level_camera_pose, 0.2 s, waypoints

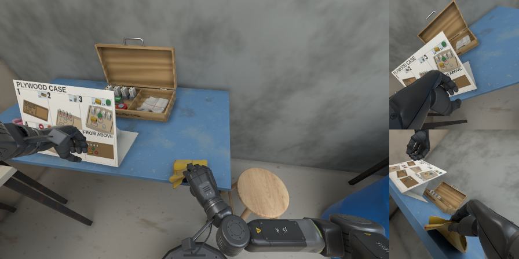R -23 495 254, -35 67 65, -31 -74 60, 0, tips 15 40 126, 21 54 127, 3 55 127, -13 48 122, -28 49 109. L -342 384 264, 0 100 0, 8 0 -100, 17, tips 15 -31 124, 21 -63 125, 4 -62 125, -13 -63 122, -28 -65 109. Base. Head 0 42. Camera 561, 0 72 69, 100 0 0
R494624313465567565469426560000t500500500i500500500m500500500r500500500l500500500 L415596316500600500508500400017t500500500i500500500m500500500r500500500l500500500 B500500500 E500500

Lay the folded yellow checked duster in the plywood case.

R499615320471568567472427563000t503531487i498482493m501490495r500499500 Lt500501500i500499499m500499500r500501500l500501500
